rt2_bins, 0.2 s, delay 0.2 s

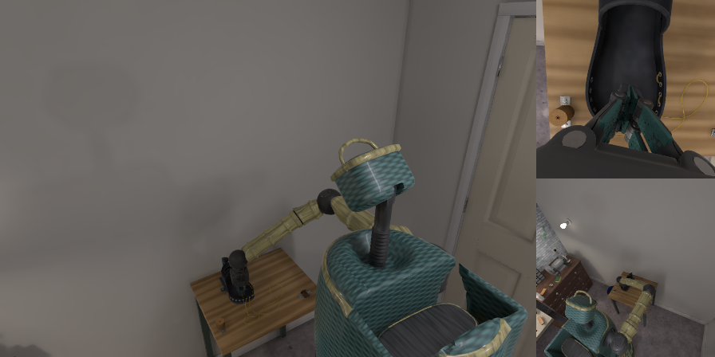R 718 192 104, 20 -3 -98, -16 -99 0, 1. Camera -470 522 1313, 82 -35 -45, -42 -91 -5

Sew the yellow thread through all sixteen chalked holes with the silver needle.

0 124 128 127 129 129 128 255
